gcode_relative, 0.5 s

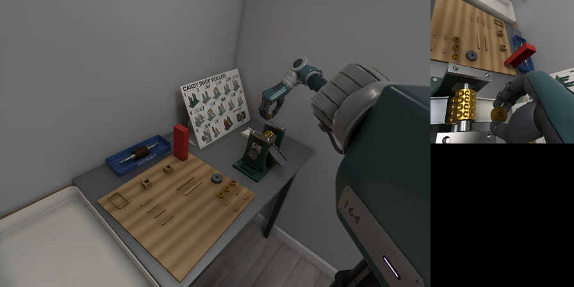R -48 -667 223, 2 0 -100, 97 23 2, 17, tips 15 30 124, 24 62 126, 6 62 125, -10 43 56, -22 42 51. Base. Camera 351 146 703, -18 -78 -60, -98 14 11

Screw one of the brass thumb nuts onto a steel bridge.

G91 G1 X-14.3 Y-16.1 Z-12.6 A-0.1 B-0.1 C1.7 S2.4
M100 (thumb) -0.1 -2.9 0.8
M100 (middle) 0.2 1.1 0.6
